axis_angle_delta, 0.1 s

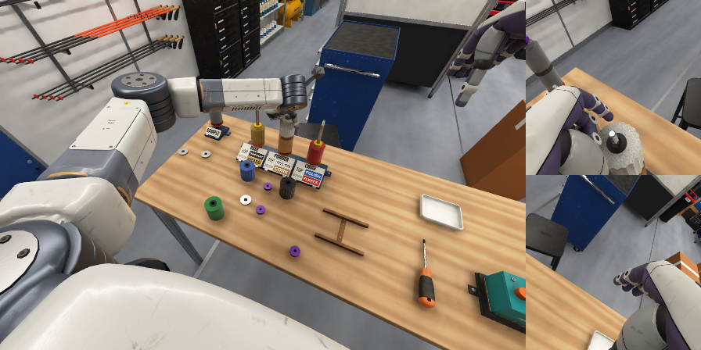R 610 -134 455, 0 0 -100, 100 0 0, 96, tips 15 -12 123, 21 106 124, 4 106 125, -13 107 122, -28 104 102. L 710 216 205, 35 -20 -91, -49 -87 0, 49, tips 15 -2 125, 15 -90 125, 7 -43 70, -10 -41 60, -22 -41 54. Base. Head 25 51. Camera 119 33 648, 57 27 -78, 43 -90 0

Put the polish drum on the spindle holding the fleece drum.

right position: 0.0 0.0 0.0
left position: 0.0 0.0 0.1; gripper: 4.9; thumb: 0.0 -0.1 0.0; index: 0.0 0.0 0.0; middle: -0.1 -0.1 0.4; ring: 0.0 0.0 0.4; little: 0.1 0.3 0.4
